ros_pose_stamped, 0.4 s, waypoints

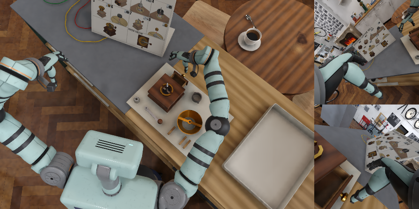R 712 -140 87, -6 14 -99, 48 87 9, 81, tips 13 -10 103, 17 89 104, 3 89 105. L 446 246 371, 0 0 -100, -100 0 0, 81, tips 13 10 103, 18 -89 104, 3 -90 105. Base. Camera 184 -149 1073, 30 6 -95, 22 -98 0
right_pose: {position: {x: 0.7117, y: -0.1397, z: 0.0865}, orientation: {x: -0.247, y: -0.966, z: -0.061, w: 0.045}}
right_gripper: {position: 0.0806}
right_thumb: {thumb_x: 0.0129, thumb_y: -0.0101, thumb_z: 0.1032}
right_index: {index_x: 0.0174, index_y: 0.0889, index_z: 0.1043}
right_middle: {middle_x: 0.0031, middle_y: 0.0891, middle_z: 0.1052}
left_pose: {position: {x: 0.4459, y: 0.2464, z: 0.3709}, orientation: {x: 0.708, y: -0.707, z: 0.000, w: 0.001}}
left_gripper: {position: 0.0806}
left_thumb: {thumb_x: 0.0127, thumb_y: 0.0103, thumb_z: 0.1033}
left_index: {index_x: 0.0178, index_y: -0.0890, index_z: 0.1043}
left_middle: {middle_x: 0.0034, middle_y: -0.0895, middle_z: 0.1053}
base: {forward: 0.0000, left: 0.0000, turn_left: 0.000}

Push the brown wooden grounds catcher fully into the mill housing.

right_pose: {position: {x: 0.7129, y: -0.1319, z: 0.0498}, orientation: {x: -0.249, y: -0.966, z: -0.061, w: 0.040}}
right_thumb: {thumb_x: 0.0130, thumb_y: -0.0103, thumb_z: 0.1031}
right_index: {index_x: 0.0173, index_y: 0.0889, index_z: 0.1044}
right_middle: {middle_x: 0.0031, middle_y: 0.0890, middle_z: 0.1052}
left_pose: {position: {x: 0.4450, y: 0.2464, z: 0.3713}, orientation: {x: 0.707, y: -0.707, z: 0.000, w: 0.001}}
base: {forward: 0.0001, left: -0.0002, turn_left: 0.000}
